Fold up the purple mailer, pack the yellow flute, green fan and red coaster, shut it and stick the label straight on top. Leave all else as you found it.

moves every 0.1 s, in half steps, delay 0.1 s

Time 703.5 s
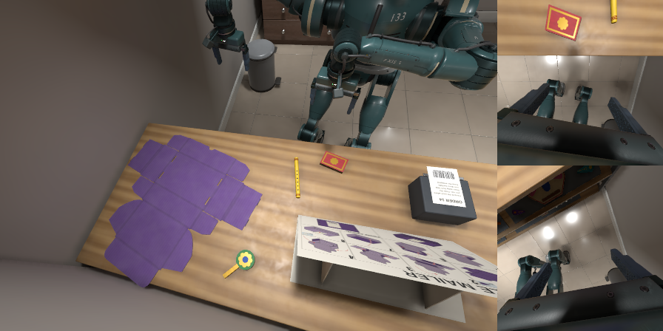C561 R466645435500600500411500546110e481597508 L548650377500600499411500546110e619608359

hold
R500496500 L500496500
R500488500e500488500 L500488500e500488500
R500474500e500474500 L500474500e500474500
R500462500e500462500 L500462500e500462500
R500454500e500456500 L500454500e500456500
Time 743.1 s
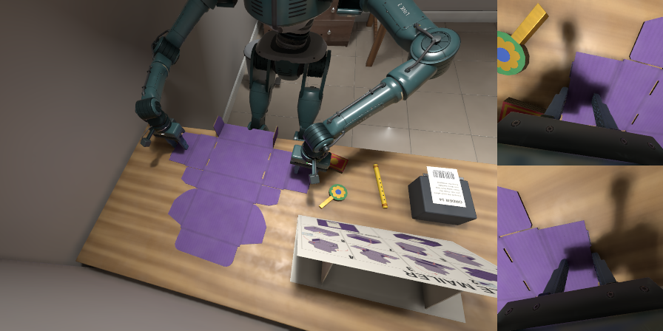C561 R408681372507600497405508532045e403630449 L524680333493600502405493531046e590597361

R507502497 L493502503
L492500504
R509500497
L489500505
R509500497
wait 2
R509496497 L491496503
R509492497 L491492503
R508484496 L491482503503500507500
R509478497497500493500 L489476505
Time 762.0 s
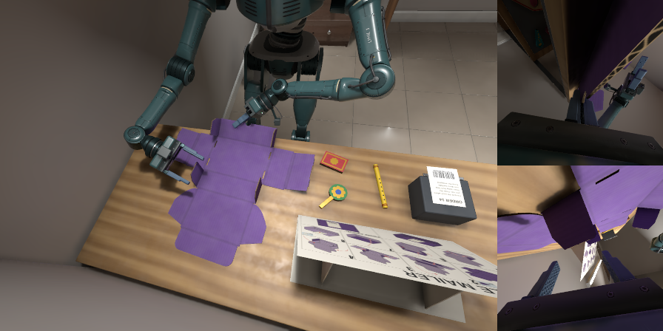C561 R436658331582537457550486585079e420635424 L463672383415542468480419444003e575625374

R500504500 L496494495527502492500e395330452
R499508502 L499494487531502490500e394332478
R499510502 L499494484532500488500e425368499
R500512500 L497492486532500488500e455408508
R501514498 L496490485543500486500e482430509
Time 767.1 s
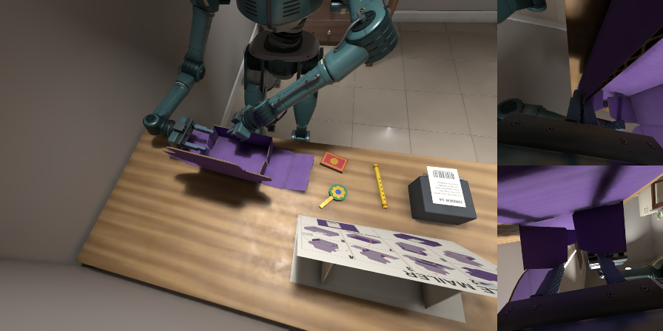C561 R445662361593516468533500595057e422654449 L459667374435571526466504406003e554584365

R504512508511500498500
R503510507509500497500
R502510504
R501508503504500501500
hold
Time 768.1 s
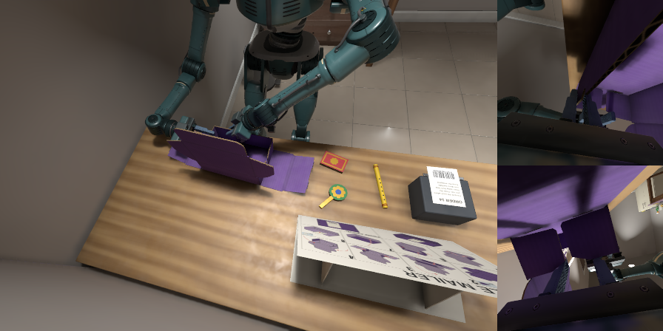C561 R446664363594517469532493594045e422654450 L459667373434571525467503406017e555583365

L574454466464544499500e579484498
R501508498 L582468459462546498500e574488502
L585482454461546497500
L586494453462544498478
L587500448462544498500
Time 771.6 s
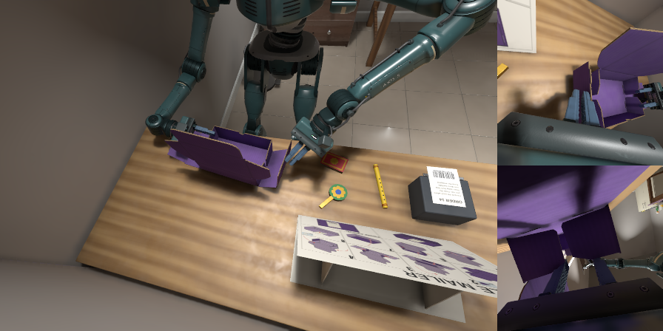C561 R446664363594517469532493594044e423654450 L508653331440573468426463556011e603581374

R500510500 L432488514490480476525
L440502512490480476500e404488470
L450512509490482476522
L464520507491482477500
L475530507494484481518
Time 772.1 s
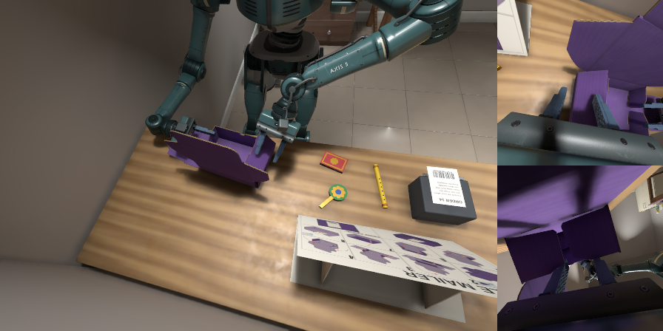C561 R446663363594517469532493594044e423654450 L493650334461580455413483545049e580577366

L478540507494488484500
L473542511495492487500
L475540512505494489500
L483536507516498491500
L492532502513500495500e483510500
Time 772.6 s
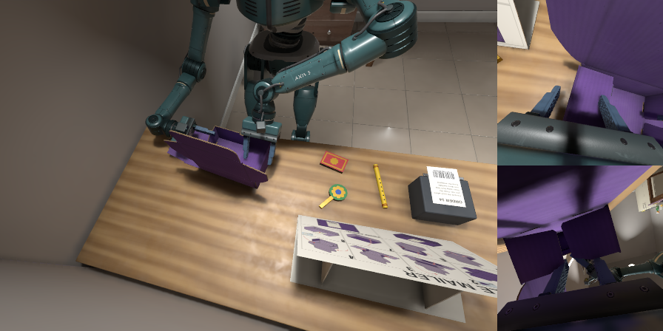C561 R446663363594517469532493594044e423654450 L485660337480583447406500535072e563582364

L497530501507500497497e490510500
L500528500e493512500
L503530499501500498494
L504528498
L507528497500502500492
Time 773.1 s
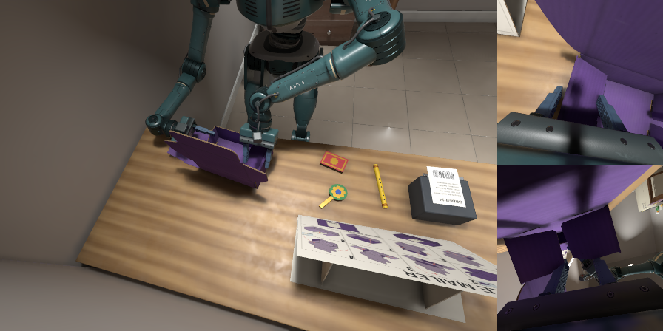C561 R446663363594517469532493594044e423654450 L484667337483587453406500534063e559585364

L511526495
L515524493500500500487
L515520493
L515516493498498499483
L515510493498500496500
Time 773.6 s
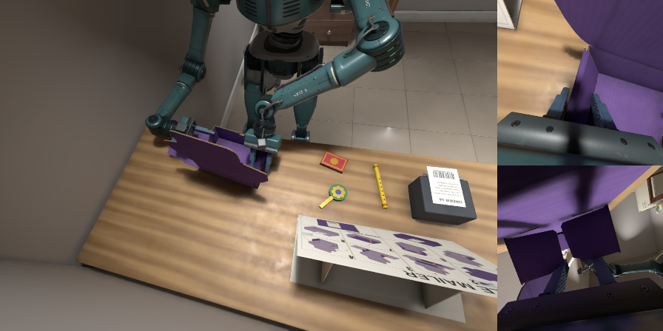C561 R446663363594517469532493594044e423654450 L486674336482587453406500535042e561589364

L515504493497500493483
L513502495497500491500
L512502494496498488490
L506502495498498489491
L503502495498498492492
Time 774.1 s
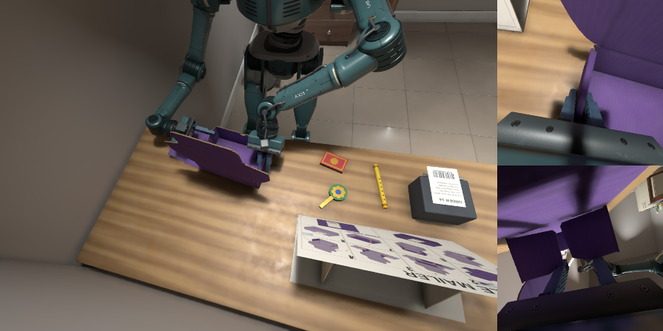C561 R446663363594517469532493594044e423654450 L489675335486586451407505535016e561589364

L502502497499498494494
L502504497499496494494
L503506495497492493495
L503506495498492492495
L502506494497492491495
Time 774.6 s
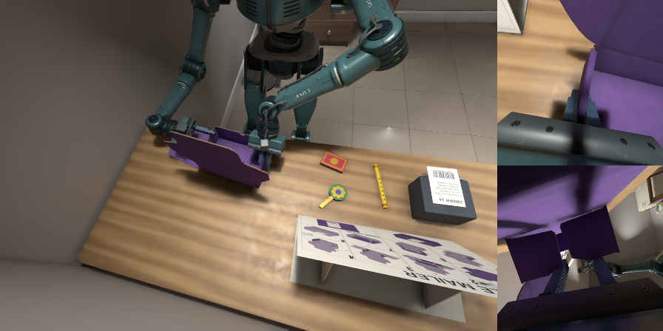C561 R446664363594517469532492594044e423654450 L489674335484586452408504538010e562589364

Le476496500
hold
hold
R523510494 L527506492497490491500
R547510489502498501500 L552506488497488491500
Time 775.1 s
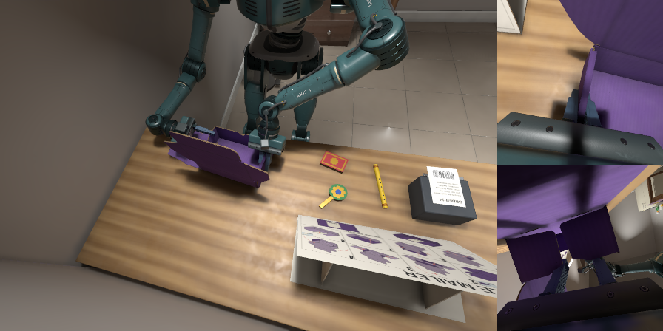C561 R446664363594517469532492594044e423654450 L489674335483586452408503538009e562588364

R567510488502496501500 L574506481e536488501
R575510486502496501500 L584506480497490491500e542484502
R578510486500496500500 L586504481498488489500e553496505
R576510485501496503500 L587504480496488488500e565512508
R576512485501494503500 L587506480
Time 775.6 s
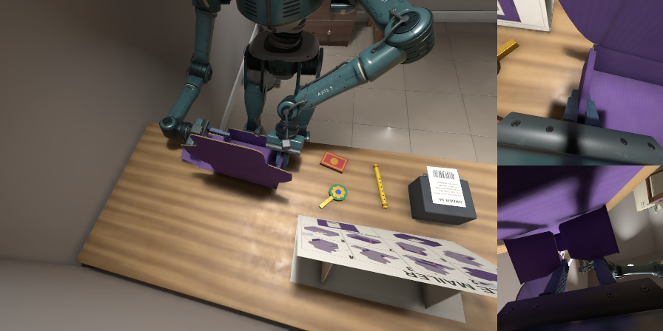C561 R462663359594516471530492595044e430657448 L506674333485586452406503535009e577587365

R573512485 L583506482497490491500
R558510487 L553504486
R538506490 L524504490498492489500
R522496493
R511480495498498503500
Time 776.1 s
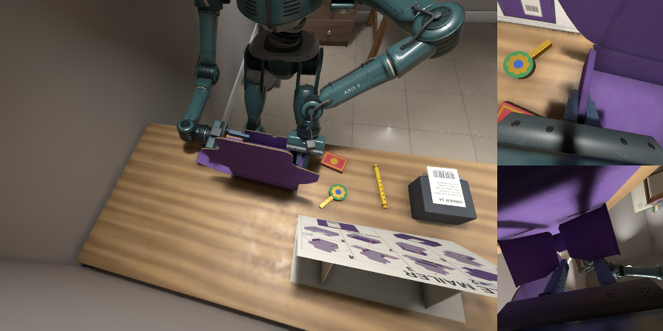C561 R478663356595517474528492596044e437657445 L520674331486586451405503533009e590588368

R495468504487488515500
R478468511472476530460
R465478515466472535460
R459486513467470538460
R455494515467470538466
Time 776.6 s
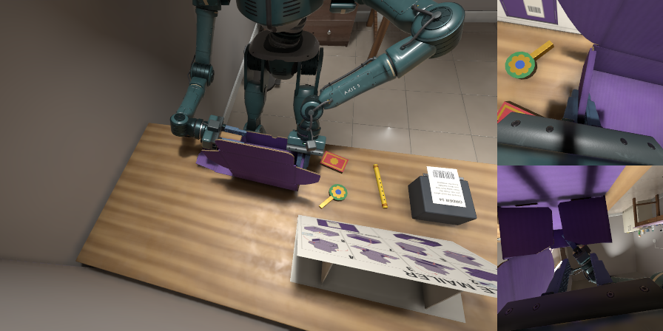C561 R475657357594530483513513598034e431654440 L521674331487586451405503531009e590588368

R451498515465472537500
R448504515468472536500
R448506512468472536500
R446506511467470538500
R445508513467470538500
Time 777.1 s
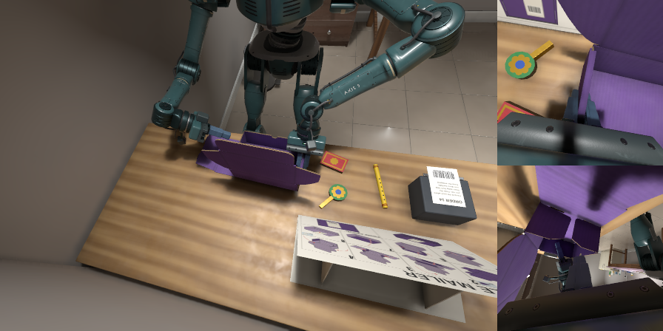C561 R462656361581558493478541588000e420646437 L521674331487586451405503531009e590588368

R443508512466472535500
R443508512466472535500
R443506509467472538500
R443508509467472538500
R443512509468472536500
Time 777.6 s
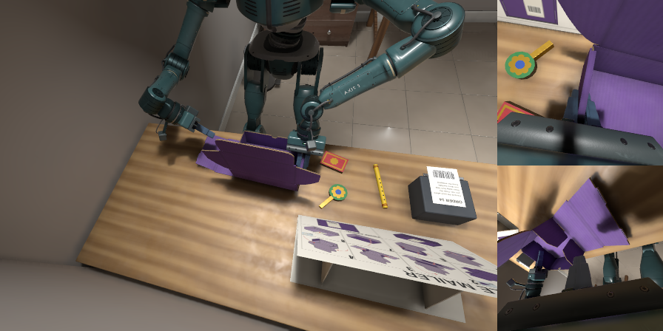C561 R446658365559580490440551562000e410641441 L521674331487586451405503531009e590588368

R441520508468470536500
R440536502468472536500
R444554500469474534500
R457578495480482522500
R474590492490492510500
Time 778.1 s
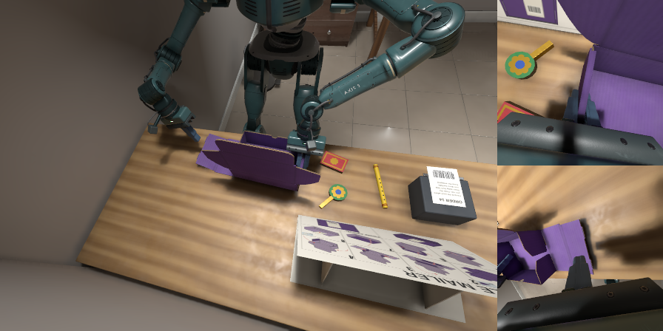C561 R432664366536591478415542531000e402639450 L521674331487586451405503531009e590588368

R489562495497498505500
R497522498
hold
hold
R512504501
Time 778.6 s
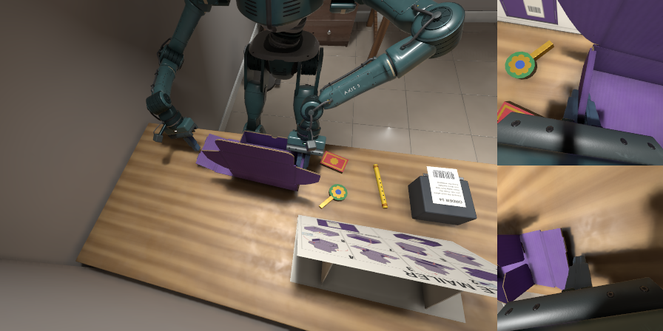C561 R427679365530592473409536522000e403641454 L521674331487586451405503531009e590588368

R522506500497502498500
R519502494486500493500
R512488486472498491500
R513466477462496491500
R522446472457492492500
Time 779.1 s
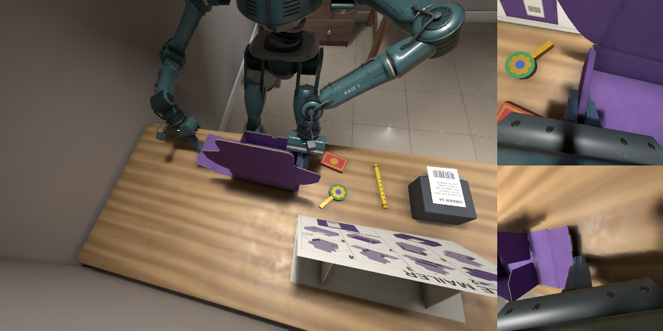C561 R431678364534587464411542518000e404643458 L521674331487586451405503531009e590588368

R529438469456492497500
R533440469461494500500
R542446478475498505500
R548450487487504508500
R548454487498508513500
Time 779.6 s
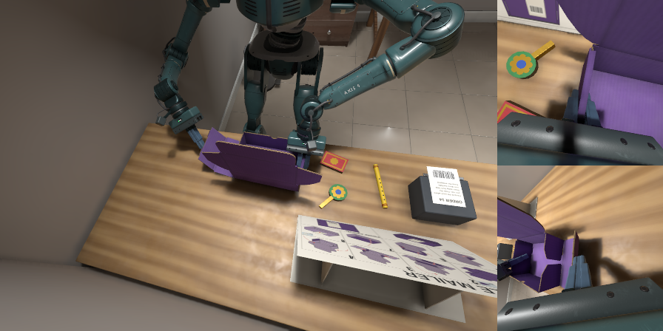C561 R439663357538569439412547497000e405646462 L521674331488586451405504530009e590588368

R545460480504510515515
R551466472507514517500
R559472468510516521530
R563482466510518524500
R560492469510518524528
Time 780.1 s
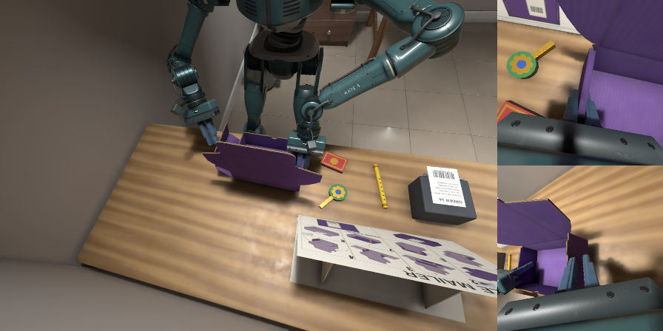C561 R453652351520575438406532508017e412646446 L521674331488586451405504530009e590588368

R551504475509518526500
R542514478507518525525
R530526484507516522500
R521536490506514519519
R522542493507512515500
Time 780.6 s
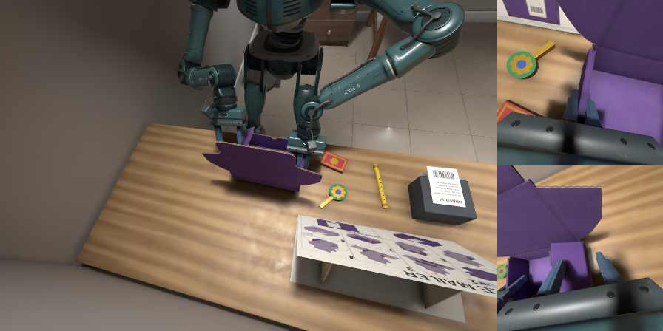C561 R466653345493581442404509525060e426643428 L521674331488586451405504530009e590588368

R527542492508508510500
R525538493512504504500
R513536495517502497500
R504532498512500496500
R501528498504500498497
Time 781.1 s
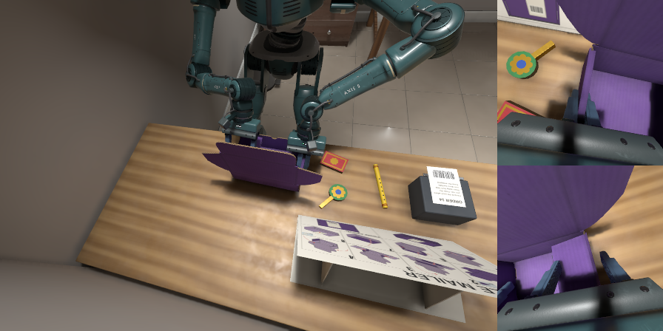C561 R471663343483585451405500532072e435643424 L521674331488586451405504530009e590588368

R500528500
R497530501500500500491
R494530501
R491526503502500501491
R488524504
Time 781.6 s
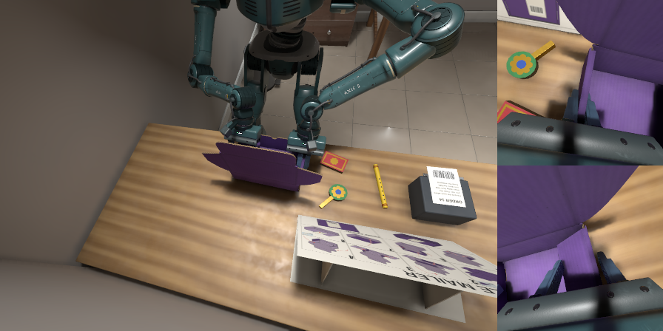C561 R471670343484586452405500532063e435645426 L521674331488586451405504530009e590588368

R485522504500500500487
R485520504
R483514503500500500483
R485508504502500504500
R485502504504500508483
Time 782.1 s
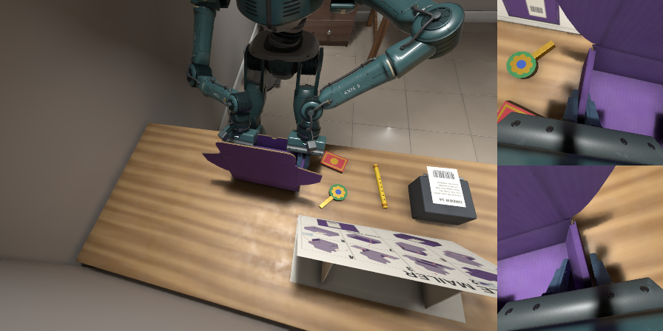C561 R468676345484586452405500532033e433647429 L521674331488586451405504530009e590588368

R488500504505500511500
R492500502503500509480
R494500501503500507500
hold
hold
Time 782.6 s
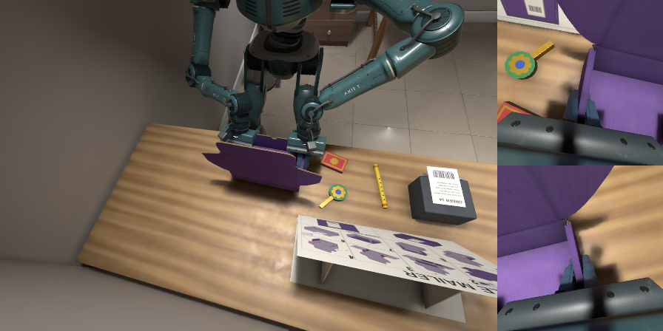C561 R466676345481587454405495530010e432646429 L521675330487586451405503530009e590588368

hold
hold
R491506496504504515509 L497506486496498485509
R488510492506504519500 L493510475495500479500
R495514494506502519509 L495516479493498478509
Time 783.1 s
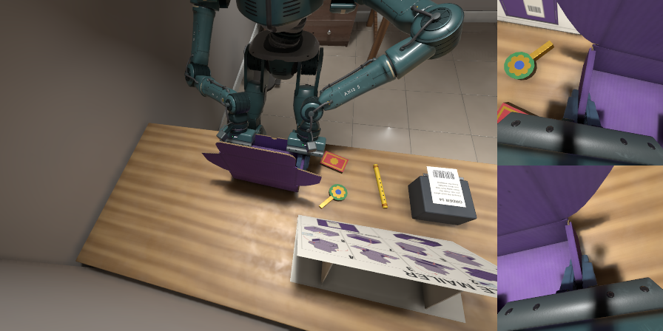C561 R466676345483587453404497529009e431646429 L520675330487586451405503531009e589588368

R499520497507500515509 L497522491494498484509
R503520499505500511509 L501530496496498488509
R503518499505500506509 L499538497498498492509
R503516499504500505509 L498542499499498494509e487536498
R503514499502500504509 L498538499499498494509e493538500
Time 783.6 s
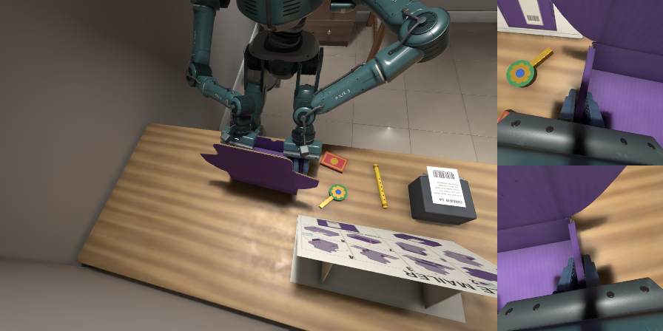C561 R464676344474585455406486530016e433645427 L520676327495585448406513531017e583589366

R504514498503500502509 L497536498498498496509e487528498
R504514498503500502509 L497530498497498498509e487522498
R504522498503500502509 L497514498e491512499
R504530498502500501509 L497500498e494498498
R503534499502500501509 L495496497494498498509
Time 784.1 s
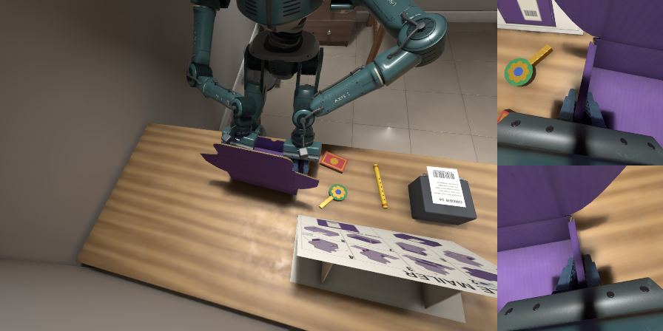C561 R464677344472585455406485530017e434645427 L520678327497587450406514531019e584592366

R503536499502500501509 L495496497496498499509
R504536498501500503509
R502532497 L495502497
R502516497499500504509 L495512497
R502500497 L494522498
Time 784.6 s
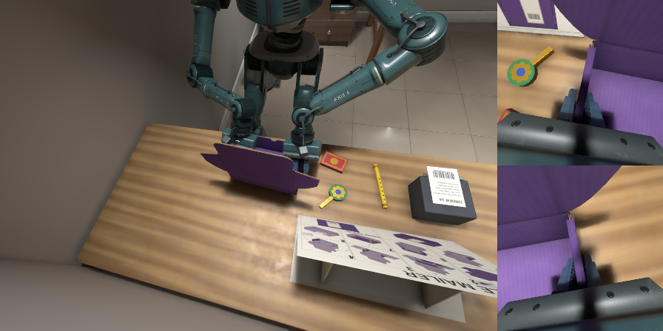C561 R464679345473586457406486530018e434646427 L520677327497586449406515530019e584591366

R503498495e497494498 L496530499498500499509
R503500495496500502509 L497534498498500499509
L497536498498500499509
L495536497
L495536497
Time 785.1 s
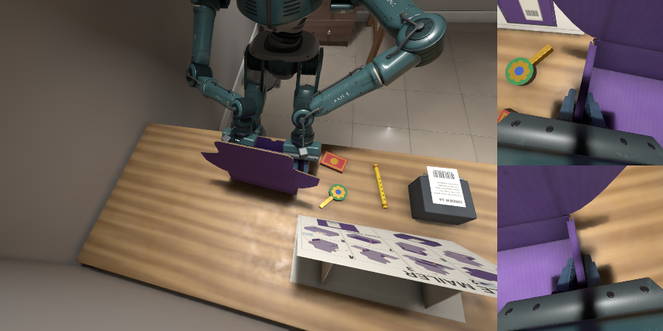C561 R464678344472586457406485530018e433645426 L520678327497586450406515530019e584592366

hold
hold
R505506496 L495518497499498509513
R505510496 L492502497500498517500
R504516498 L493488495501500520500
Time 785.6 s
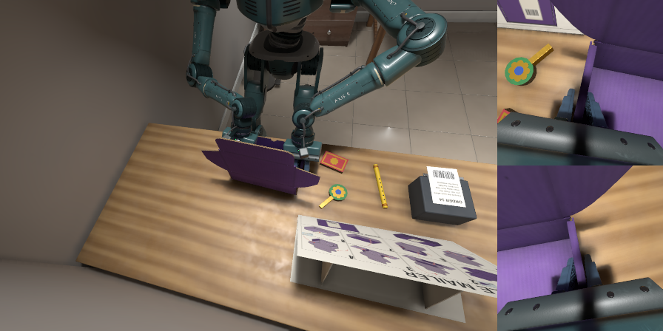C561 R464678344472586457406485530018e433645426 L520678328495587451406512530028e585592367

R501522498 L496472495502500518500
R501528498e504504505 L498446499505500511500e524466507
R501536498 L499426502510500500500
R501538498 L502420504519500494500
R501538498499500504509 L503426507526500491500
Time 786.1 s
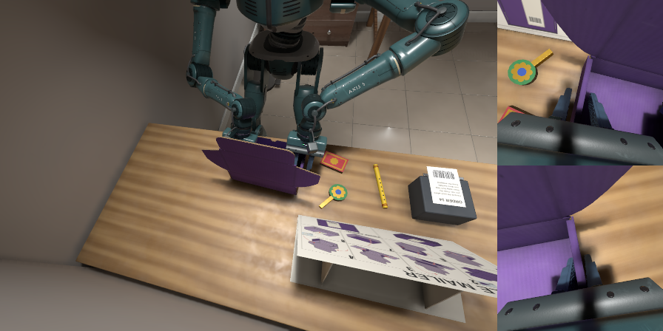C561 R464679344473586457406486530018e433645427 L519667328486589456405500530032e592586369

R502538497 L501454503519500494500
L498486499
hold
hold
R502538497498500503500
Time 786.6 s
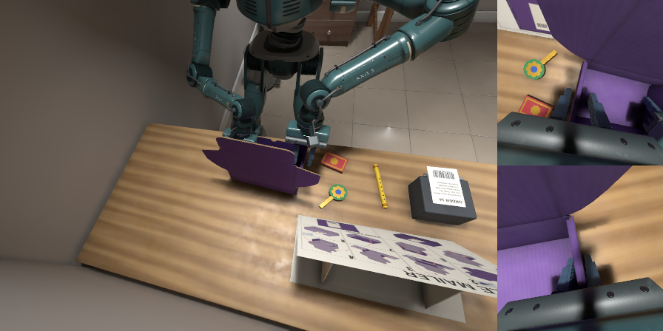C561 R464679345473587458406486530018e434645426 L520656330490594467405500531032e592580369

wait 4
L498506492
L500508490
hold
hold
hold
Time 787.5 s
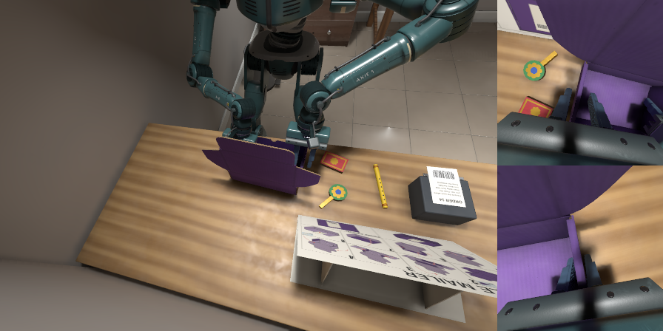C561 R464679345474587458406486530018e434645426 L520657329490594467405500530032e592580369

R502534497498500503514
R502520497493500495500 L498500496
R503504495490500486500 L498494496
R501488496489502485500 L499494497
R501472496490500486500
R503446499498500489500
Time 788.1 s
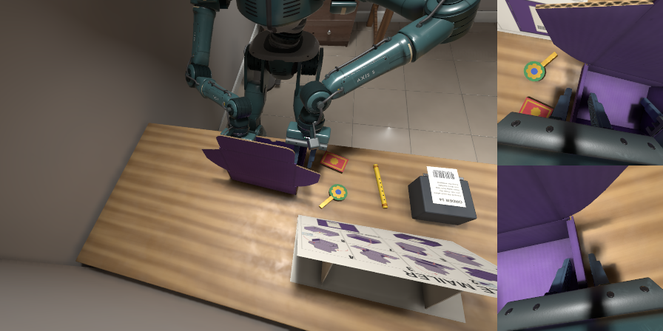C561 R465679344480587456405493530032e432646429 L520656329490594467405500530032e592580369

R504426505507500493500
R506416509519500494500
R505422511526500491500
R504452508517498493500
R502484504
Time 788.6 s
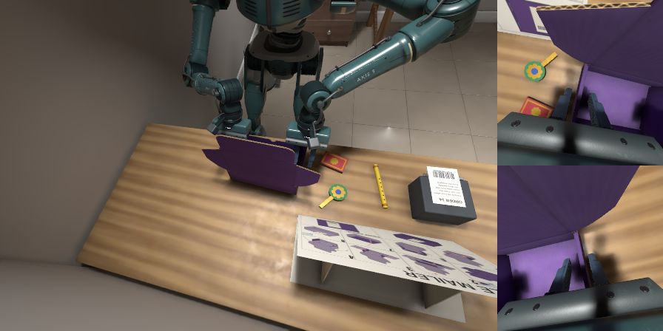C561 R466660346489593465405500531032e432640422 L520656329490594467405500530032e592579369

R500500500502500501500
hold
hold
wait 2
L499500502
R500502500 L499498504
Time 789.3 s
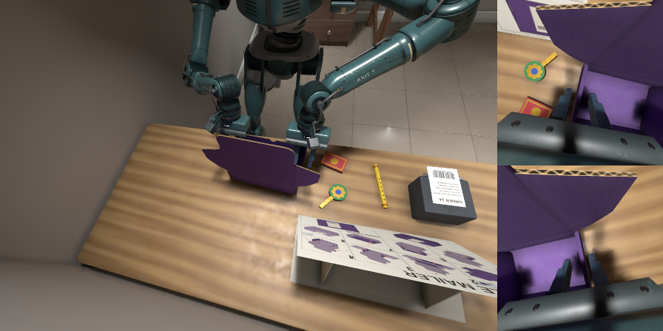C561 R466657346489594468405500530032e433639420 L520656329490594467405500530032e592580369

hold
R500502500
hold
hold
L549502492508494498512
L596502484517490497500e558496525
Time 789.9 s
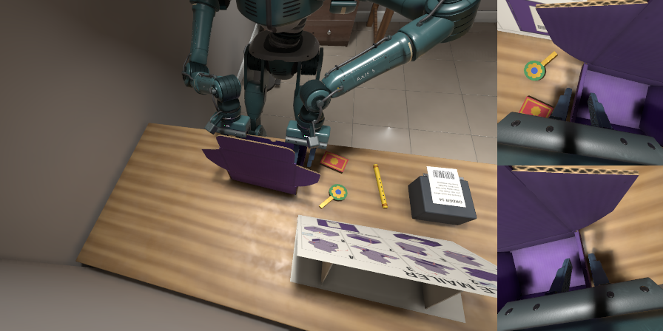C561 R466658346489594468405500530032e433639420 L520656329490594468405500530033e592579369

L615504477521488498500
L612506478521488498500
L611508477519488496500
L614508476519486494500
L614508476519486494500e528504519
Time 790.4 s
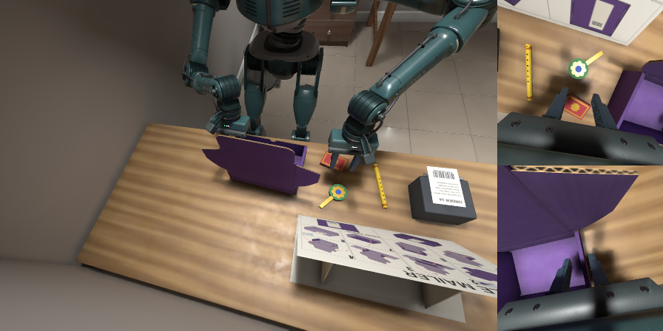C561 R466658346489594467405500530032e433639420 L551657323495599485402498519044e607581377

L609508476519488494500e518504512
L601506477516490494500e513506509
L590506479512492496500e510506507
L563506485
L533504491501498498500
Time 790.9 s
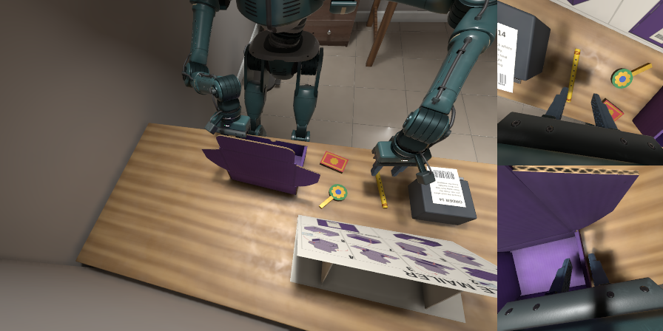C561 R466658346489594467405500530032e433639420 L578659318499600500400499509044e613583381

L512500496
hold
hold
hold
L505538496500498500500
L509576494500496500500
